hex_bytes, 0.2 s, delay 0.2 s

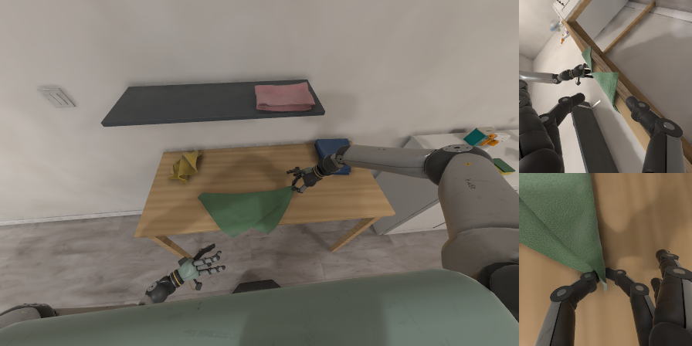R 174 728 481, -53 84 8, -1 -10 99, 0, tips 0 -11 145, 23 78 145, 0 3 147, -23 77 145. L -190 779 190, 76 9 64, -52 67 53, 59, tips 0 39 145, 23 -103 129, 0 -38 146, -23 -103 129. Base. Head -6 52. Camera 765, 0 79 61, 100 0 0

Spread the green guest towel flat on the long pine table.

800800800800800800FFF800800800800800800800800800800800800802802839800800800865800800800800800800800800800800800800800800800800800
